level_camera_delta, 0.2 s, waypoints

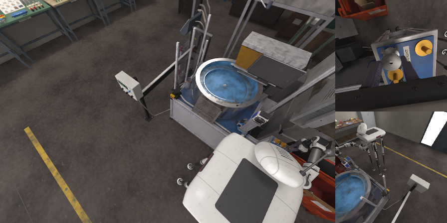R 1127 1146 228, 0 100 -1, -65 -1 -76, 44. Base. Camera 1235, -1 88 47, 100 1 0

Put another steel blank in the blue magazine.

R500521500500500500490 B500500500
